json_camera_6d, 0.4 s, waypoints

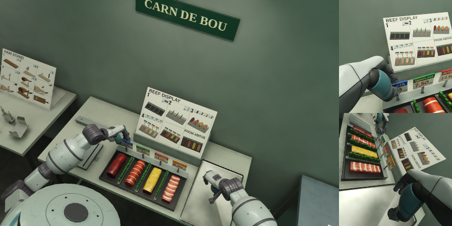R 219 389 1479, 6 61 79, -39 -72 58, 58, tips 21 19 153, 30 98 155, 6 97 155. L -250 167 1639, 35 66 67, -33 75 -57, 4, tips 21 -44 153, 30 -68 155, 6 -68 154. Base. Camera 1492, 11 -66 -75
{"right": {"position": [0.219, 0.389, 1.479], "rotation": [-0.918, 0.346, -0.196, -0.393, -0.717, 0.576], "gripper": 0.058, "thumb": [0.021, 0.019, 0.153], "index": [0.030, 0.098, 0.155], "middle": [0.006, 0.097, 0.155]}, "left": {"position": [-0.250, 0.167, 1.639], "rotation": [0.877, 0.019, -0.481, -0.329, 0.754, -0.569], "gripper": 0.004, "thumb": [0.021, -0.044, 0.153], "index": [0.030, -0.068, 0.155], "middle": [0.006, -0.068, 0.154]}, "base": [0.000, 0.000, 0.000]}

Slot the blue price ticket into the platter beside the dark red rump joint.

{"right": {"position": [0.219, 0.389, 1.479], "rotation": [-0.918, 0.346, -0.196, -0.393, -0.717, 0.575], "gripper": 0.058, "thumb": [0.021, 0.018, 0.153], "index": [0.030, 0.098, 0.155], "middle": [0.006, 0.098, 0.155]}, "left": {"position": [-0.257, 0.147, 1.612], "rotation": [0.873, 0.034, -0.486, -0.345, 0.746, -0.569], "gripper": 0.023, "thumb": [0.021, -0.036, 0.153], "index": [0.030, -0.079, 0.155], "middle": [0.006, -0.079, 0.154]}, "base": [0.000, 0.000, 0.000]}
